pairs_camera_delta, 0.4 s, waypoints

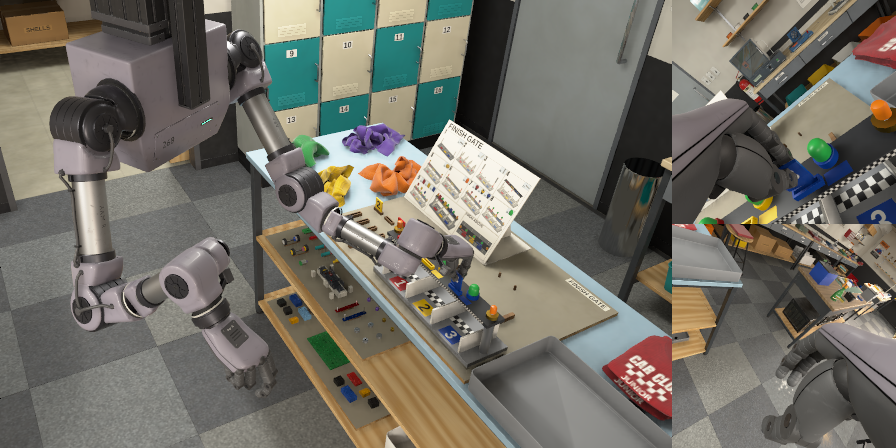R -152 272 1145, -5 82 57, 86 32 -40, 43, tips 15 18 124, 23 76 125, 5 76 125, -11 40 65, -27 38 59. L 299 127 1615, 11 70 71, -84 45 -31, 0, tips 14 -40 125, 21 -53 126, 5 -55 125, -12 -43 56, -28 -40 51. Base. Camera 1203, 4 -82 -57

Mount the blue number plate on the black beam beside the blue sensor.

R: position x=+0 y=+0 z=+0 rotation rx=+0.1 ry=+0.3 rz=+0.0 grip=+1 thumb thumb_x=+0 thumb_y=+0 thumb_z=+0 index index_x=+0 index_y=+1 index_z=+0 middle middle_x=+0 middle_y=+0 middle_z=+0 ring ring_x=+0 ring_y=+0 ring_z=+0 little little_x=+0 little_y=+0 little_z=+0 | L: position x=-3 y=+5 z=+1 rotation rx=-0.2 ry=+0.1 rz=-0.1 thumb thumb_x=+3 thumb_y=-19 thumb_z=-7 index index_x=-1 index_y=+13 index_z=-5 middle middle_x=+0 middle_y=+6 middle_z=-3 ring ring_x=+0 ring_y=+1 ring_z=+0 little little_x=+0 little_y=+1 little_z=+1 | base forward=+0 left=+0 turn_left=+0.0
